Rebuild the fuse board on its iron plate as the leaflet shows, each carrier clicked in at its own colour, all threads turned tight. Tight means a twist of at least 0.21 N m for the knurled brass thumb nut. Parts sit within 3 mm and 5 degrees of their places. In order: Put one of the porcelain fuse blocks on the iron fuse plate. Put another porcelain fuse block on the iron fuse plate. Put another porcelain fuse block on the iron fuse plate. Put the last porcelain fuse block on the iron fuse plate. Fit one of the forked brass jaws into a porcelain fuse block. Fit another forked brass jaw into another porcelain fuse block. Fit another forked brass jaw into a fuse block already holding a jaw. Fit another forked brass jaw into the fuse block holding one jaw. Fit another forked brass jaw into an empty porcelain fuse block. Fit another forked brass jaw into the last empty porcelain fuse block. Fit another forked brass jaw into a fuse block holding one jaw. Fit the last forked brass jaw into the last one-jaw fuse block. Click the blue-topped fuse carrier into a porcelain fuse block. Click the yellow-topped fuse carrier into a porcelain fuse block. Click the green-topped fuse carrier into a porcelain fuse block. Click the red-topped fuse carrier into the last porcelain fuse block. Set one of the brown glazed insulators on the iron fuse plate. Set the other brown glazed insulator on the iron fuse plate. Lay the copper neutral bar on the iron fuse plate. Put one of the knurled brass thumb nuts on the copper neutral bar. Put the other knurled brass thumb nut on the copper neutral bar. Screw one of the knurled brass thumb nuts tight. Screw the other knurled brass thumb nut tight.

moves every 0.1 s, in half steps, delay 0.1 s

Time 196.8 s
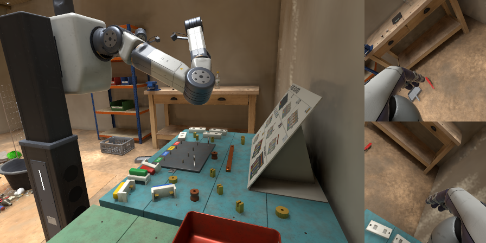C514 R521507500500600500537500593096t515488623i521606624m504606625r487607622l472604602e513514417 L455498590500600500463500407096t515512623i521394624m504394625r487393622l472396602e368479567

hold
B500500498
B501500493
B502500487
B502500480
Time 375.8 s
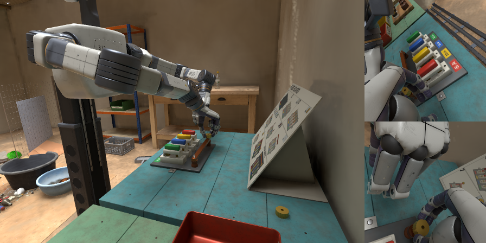C514 R526569455500600501592500540020t515528624i524564625m506563625r490543556l478542551e461500376 L518561482500600500536500593027t515474625i523433625m506432626r490460566l479460559e497504577

hold
Rt500511497i499494498m500495498
Rt500503499i500498499m500498499
Rt500499500i500501500m500501500
Rt500497500i500504500m500503500
Rt500495500i500506500m500507500
R500498500t500492500i500508500m500510500r500499502l500499501
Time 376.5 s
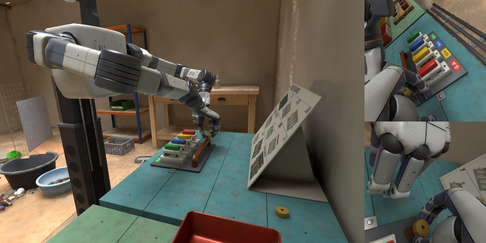C514 R526570455500600501592500540028t515524624i524568625m506567625r490543556l478542551e461500376 L518561482500600500536500593027t515474625i523433625m506432626r490460566l479460559e497504577

R500486500t500495500m500507500r500498506l501498505
R500468498t500498500i500503500m500503500r500499505l500499504
R494446492500502500500r500499503l500499503
R487434480500506500500r500498503l501498503e493456474
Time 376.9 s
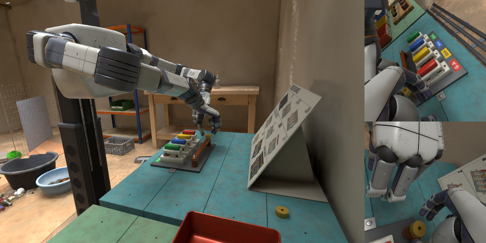C514 R525564454500600502592500539039t515520624i524573625m506574625r490541561l478540555e461497374 L518561482500600500536500593027t515474625i523433625m506432626r490460566l479460559e497504577

R476448461500512500500r500498503
R470470441500518500500r500499503l501499502
R467488421500524500500l500500501
R470496407500528500500l500501501
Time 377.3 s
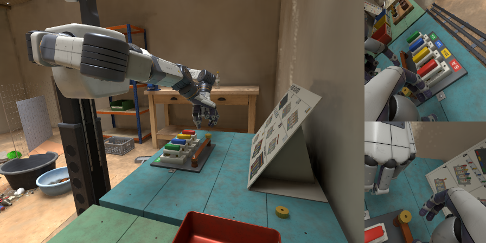C514 R520556443501600502596499528039t515520624i524574625m506574625r490539564l479538558e454493365 L518561482500600500536500593027t515474625i523433625m506432626r490460566l479460559e497504577

R478502399500528502500r500501501e446496446
R490502396498528502500l500501501e448488450
R502500390498528502500r500501501e450486456
R511500385500528500500l500500501e450492462
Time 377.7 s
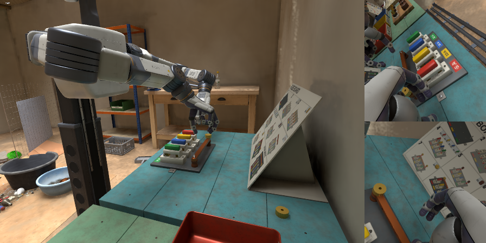C514 R517556422500600501600500508039t515520624i524573625m506574625r490540566l479539559e443491354 L518561482500600500536500593027t515474625i523433625m506432626r490460566l479460559e497504577

R525500381500528500500e457490468
R535502377498528500500
R549502372498528500500
R559500368500528500500 L502500500500502500500
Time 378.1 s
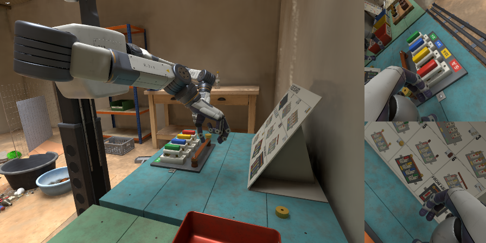C514 R524556396500600501599500488039t515520624i524573625m506574625r490540566l479539560e435490348 L518561482500600500536500593027t515474625i523433625m506432626r490460566l479460559e497504577

R571504361500528500500e508494504
R580512359498528500500
R587528364498528500500
R585546377498524500500
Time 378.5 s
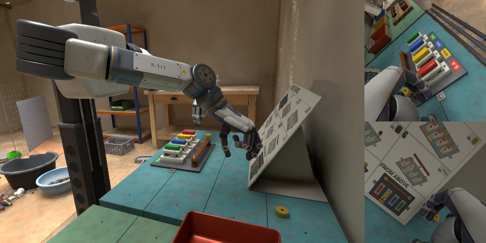C514 R542560365499600501594501466039t515520624i524574625m506574625r490540566l479539560e439491351 L518561482500600500537500593027t515474625i523433625m506432626r490460566l479460559e497504577

R576560393498520500500
R565564415498516498500
R546558444498510498500
R525544473498506498500
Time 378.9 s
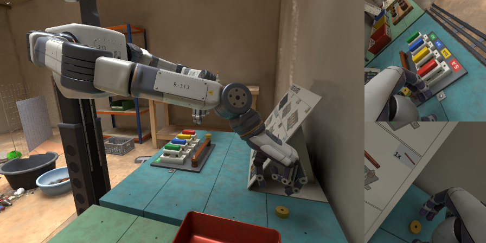C514 R553571349499600501591501458039t515520624i524574625m506574625r490540566l479539560e452500364 L518561482500600500537500593027t515474625i523433625m506432626r490460566l479460559e497504577

R510526492
hold
hold
R500502502
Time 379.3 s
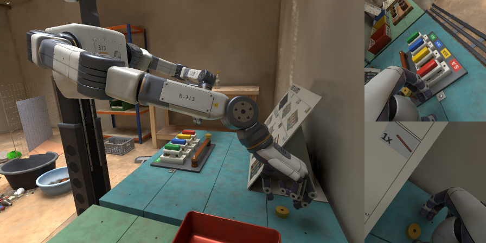C514 R554574348500600500590500457039t515520624i524574625m506574625r490540566l479539560e453502367 L518561482500600500537500593027t515474625i523433625m506432626r490460566l479460559e497504577

hold
hold
hold
R500506500500504500500 L500500500500498500500t500505500i500495500m500495500
R500514500500508500500
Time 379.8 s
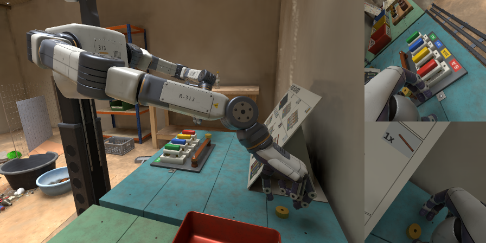C514 R554574348500600500590500457039t515520624i524574625m506574625r490540566l479539560e453502367 L518561482500600500537500593027t515474625i523432625m506432626r490460566l479460559e497504577

R500526500500510500500
R500534500500508500500
R500530500
R500520500500502500500
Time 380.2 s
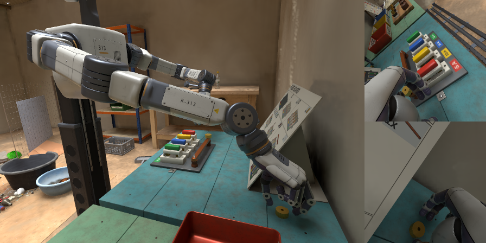C514 R554580348500600500587500451039t515520624i524574625m506574625r490540566l479539560e455505370 L518561482500600500536500593036t515479625i523428625m506427626r490460566l479460559e497504577

R500510500
hold
hold
Rt500504500i500496500m500496500 L502500496500488500500
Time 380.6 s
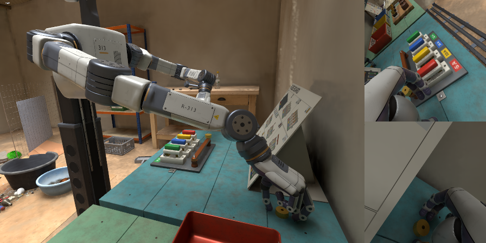C514 R554582348500600500587500451039t515520624i524573625m506574625r490540566l479539560e455506371 L518561482500600500536500593036t515479625i523428625m506427626r490460566l479460559e497504577

L504500490502474500500
Rt500504500i500496500m500496500 L505500478502452500500
Rt500504500i500496500m500496500 L507500468500432500500
Ri500496500m500496500 L507500464500422500500
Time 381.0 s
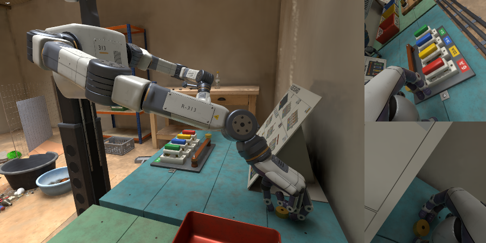C514 R554582348500600500587500451030t515524624i524569625m506569625r490540566l479539560e455506371 L519561479500600501513499599036t515479625i523428625m506427626r490460566l479460559e496504578

Rt500503500i500496500m500496500 L509500464500418500500
Rt500504500i500496500m500496500 L510500462500416498500
Ri500495500m500495500 L510500460500412498500
R500492500i499499499m500499499e500488494 L510498456498408498500
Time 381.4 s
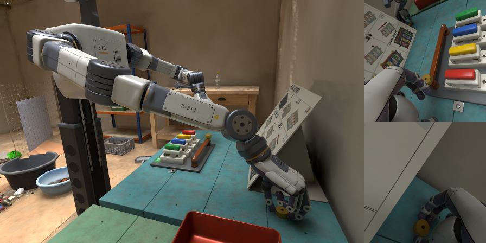C514 R554581348500600500587500451023t515527624i524565625m506565625r490540566l479539560e455506371 L521561472499600501456499590037t515479625i523428625m506427626r490460566l479460559e498510573

R498478502500498500500t501509497i499497498m500497498r500500498l500501498 L512498455498406498500
R488450510500482500500t501516495i499494498m500494497r500500497l501500497 L514500455500406498500
R471424525500462500500t501516495i499493498l501500497 L512500457502406500500
R452416540500438500500i499492498m500492497r500500497l501501497 L510504460502408500500
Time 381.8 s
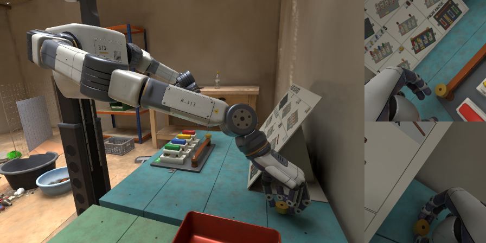C514 R553575350500600500591500458021t516529624i524565625m506565625r490540564l479539557e450500362 L524561463499600500410500544037t515479625i523428625m506427626r490460566l479460559e501524554

R436430557502418500500i499491498r500500497l501500498e419464423 L506512462502416500500
R430454565502406500500l500500498 L505524470502434500500
R434476565502404500500r500500497l500500498 L505536482504456500500
R436494565502402502500 L504538492504476500500
